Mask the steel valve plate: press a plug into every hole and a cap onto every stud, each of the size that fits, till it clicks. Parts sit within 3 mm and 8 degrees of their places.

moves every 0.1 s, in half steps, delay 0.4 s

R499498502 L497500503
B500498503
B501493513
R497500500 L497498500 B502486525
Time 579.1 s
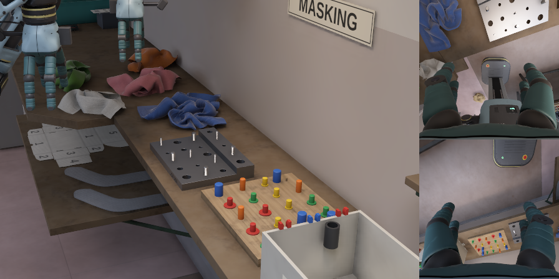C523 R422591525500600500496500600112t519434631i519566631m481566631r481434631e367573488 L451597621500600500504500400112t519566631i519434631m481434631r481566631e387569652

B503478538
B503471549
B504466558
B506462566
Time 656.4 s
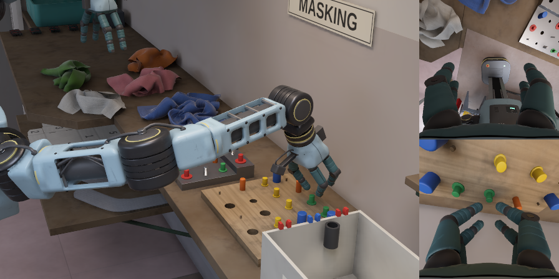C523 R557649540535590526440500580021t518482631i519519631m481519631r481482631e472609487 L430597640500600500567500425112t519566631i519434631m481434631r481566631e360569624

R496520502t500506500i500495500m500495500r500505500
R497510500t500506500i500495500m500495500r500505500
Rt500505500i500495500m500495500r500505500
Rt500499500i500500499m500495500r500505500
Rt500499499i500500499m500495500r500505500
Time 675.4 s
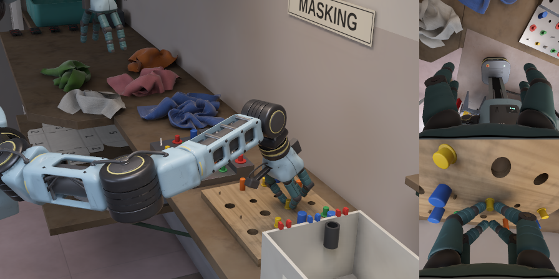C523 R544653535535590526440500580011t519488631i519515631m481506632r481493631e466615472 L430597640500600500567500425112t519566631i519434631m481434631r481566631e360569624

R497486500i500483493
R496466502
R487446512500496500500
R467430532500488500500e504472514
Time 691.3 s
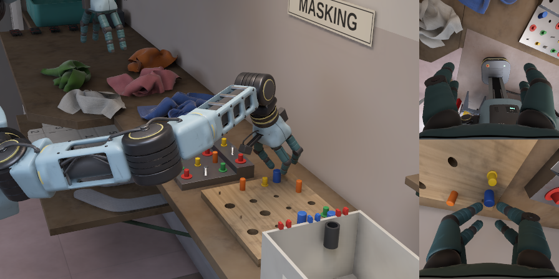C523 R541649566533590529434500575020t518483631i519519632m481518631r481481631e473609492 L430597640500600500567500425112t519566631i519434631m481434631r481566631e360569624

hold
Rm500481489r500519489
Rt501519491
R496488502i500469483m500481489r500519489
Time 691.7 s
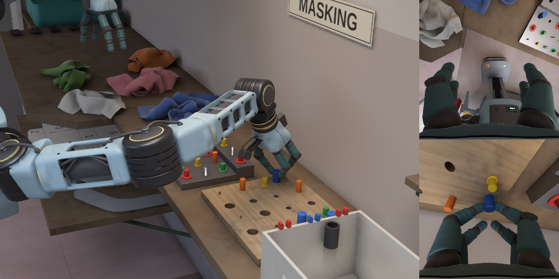C523 R540651566533590529434500575013t518487630i519515630m481505627r481494627e473610491 L429597640500600500567500425112t519566631i519434631m481434631r481566631e360569624

R492470503
R473454513500496500500
R442450527500490500500
R411458542500486500500t499518492i500470484
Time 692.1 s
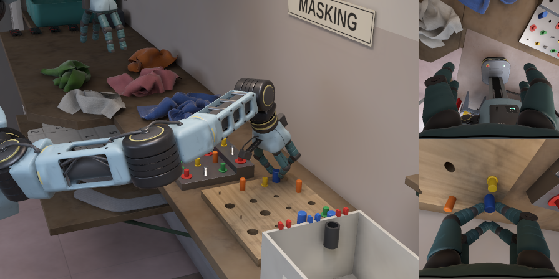C523 R540651566533590529434500575012t519487630i519515631m481505627r481495627e473610491 L430597640500600500567500425112t519566631i519434631m481434631r481566631e360569624

R389472552500482500500m500482489r500518489e494482492
R376486557500480500500i500471484
R371494560500480500500
R371498560500480500500m500483490r500518490
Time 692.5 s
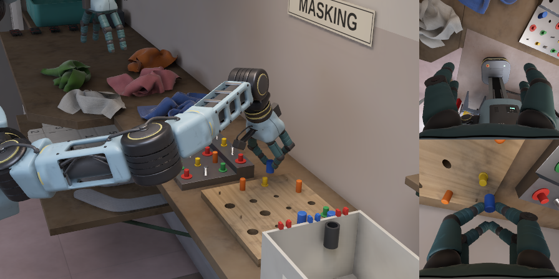C523 R535645569532590530432500573012t519487630i519515631m481505627r481495627e473608491 L430597640500600500567500425112t519566631i519434631m481434631r481566631e360569624

R370500562500478503500
R370500562500478503500
R370500562500478503500t500517493i500471485r500517490e501480530
R374502560500480503500e501478535
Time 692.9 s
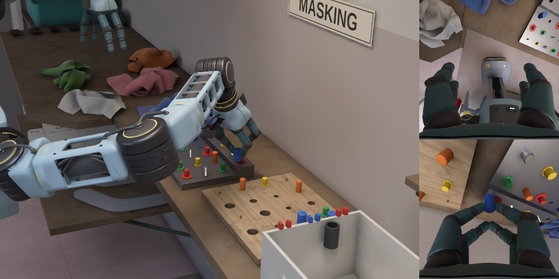C523 R516643578530590533424501565012t518487630i519515631m481505627r481495627e472606489 L430597640500600500567500425112t519566631i519434631m481434631r481566631e360569624

R381502555502480501500e500476540
R401506547500484500500t500516493i501473486m500484491r500516491
R427510532500488500500m500485491r500515491
R456510520t500515493i501474487m500486492r500514492
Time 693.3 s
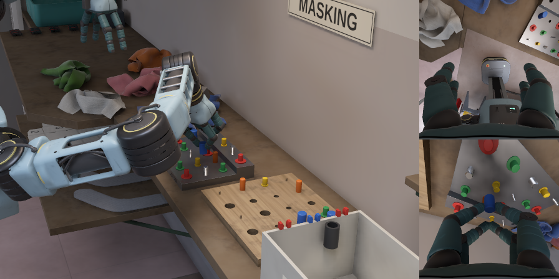C523 R492643589525590536416501555012t518487630i519515631m481505627r481495627e472603494 L430597640500600500567500425112t519566631i519434631m481434631r481566631e360569624

R477506509500496503500t500515494i501475488m500486493
R490502502t500514494m500487493r500513493
hold
Ri501476488
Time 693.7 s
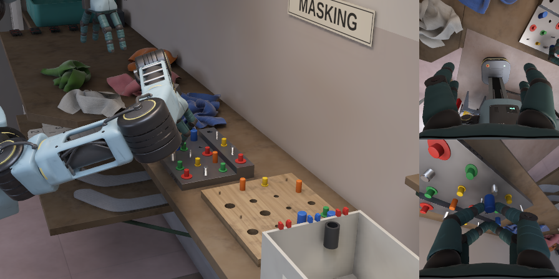C523 R479644596522590538413501549012t518487630i519515631m481505627r481494627e472600499 L429597641500600500567500425112t519566631i519434631m481434631r481566631e360569624

Ri501476488
Ri501476488m500487493r500512493
R500504500i501476488
R500508500
R500512500
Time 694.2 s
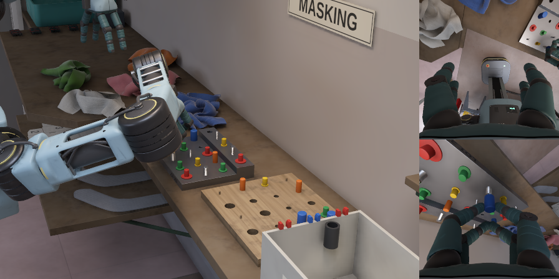C523 R478644596521590538412500548012t518487630i519515631m481505627r481494627e472600499 L429597640500600500567500425112t519566631i519434631m481434631r481566631e360569624

R498514499
R498516499
R498520499
R498522499
R497522500
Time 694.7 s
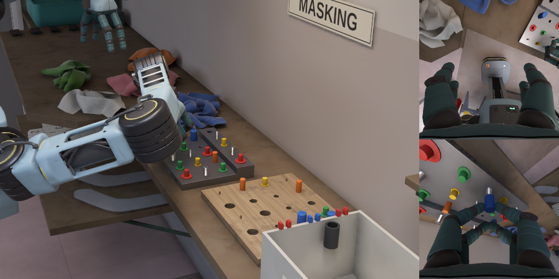C523 R478646596521590538412500548012t518487630i519515631m481505627r481494627e472601499 L430597640500600500567500425112t519566631i519434631m481434631r481566631e360569624

R497516500
hold
hold
hold
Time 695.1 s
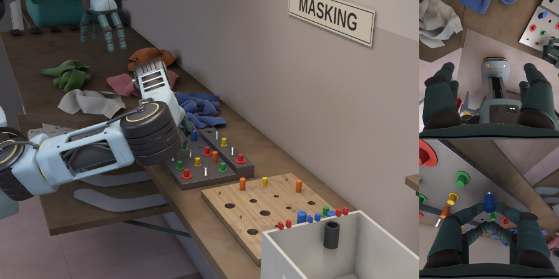C523 R478649596521590538412500548012t518487630i519515631m481505627r481494627e473602499 L429597640500600500567500425112t519566631i519434631m481434631r481566631e360569624

hold
R498500499t500507498i500487495m500493497r500506497
R498502499t501500500i500501500m500499500r500499500
R498500499t500498500i500502500m500502500r500498500
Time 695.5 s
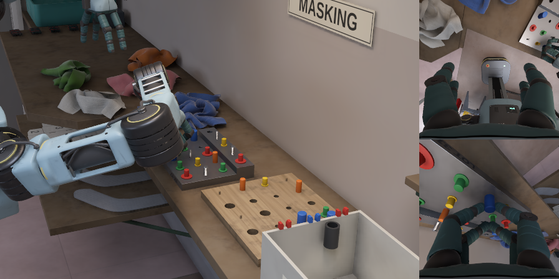C523 R478651596521590538412500548012t518487630i519515631m481505627r481494627e473603499 L429597640500600500567500425112t519566631i519434631m481434631r481566631e360569624

R498496499t500496500i500504500m500504500r500496500
R500482500t500493500i500506500m500510501r500492501
R503466497t500493500i500506500m500511502r500490502
R516466490t500496500i500502500m500511502r500490502
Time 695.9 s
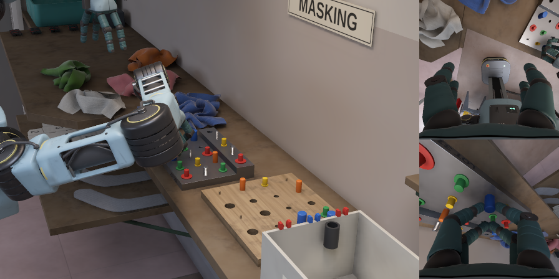C523 R478651596521590538412500548015t519486630i519517631m481506628r481493628e473603499 L429597640500600500567500425112t519566631i519434631m481434631r481566631e360569624

R529476482m500508502r500492502
R526498485t500500501
R515516492r500497501
R506528500m500502501
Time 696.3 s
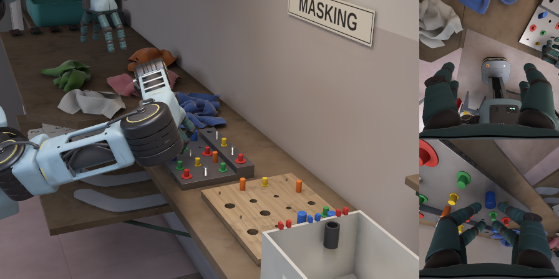C523 R479648596521590538412500548028t519479630i519523631m481515629r481485629e473602499 L430597640500600500567500425112t519566631i519434631m481434631r481566631e360569624

R503536503
R503536503i500499501
hold
Ri500501503
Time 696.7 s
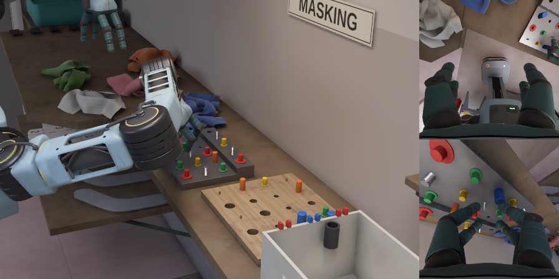C523 R482647594520590539412499548029t519478631i519523630m481521630r481479630e473603496 L429596640500600500567500425112t519566631i519434631m481434631r481566631e360569624

Ri500502504
Ri500502505
hold
R507522498t500503500i500501504m500497500r500503501
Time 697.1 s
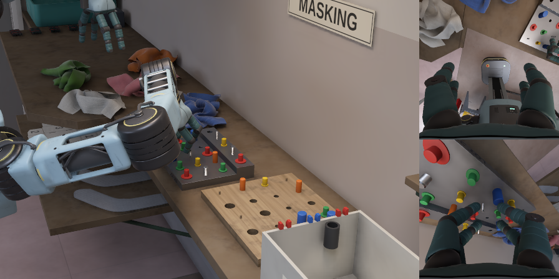C523 R482648594519590539412498548026t519478631i519520628m481522631r481479631e473604497 L429597640500600500567500426112t519566631i519434631m481434631r481566631e360569624

R508504499i500500503
R521494491498502493500i500499502m500497500e497492495
R544488474501506493500r500501500e494496479
R566486457501512493500
R585488442504518493500i500496500
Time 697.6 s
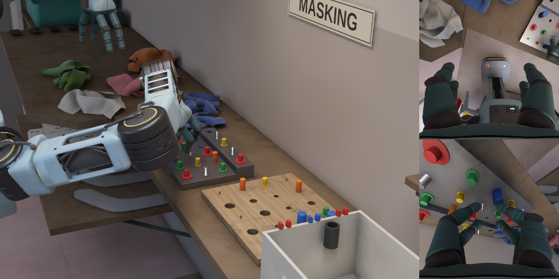C523 R482648594519590539412497548025t519480631i519521629m481521631r481480631e473604497 L429597640500600500567500425112t519566631i519434631m481434631r481566631e360569624

R593492432502520494500
R598496429504522495500
R601498429503522497500
R603500430503522497500
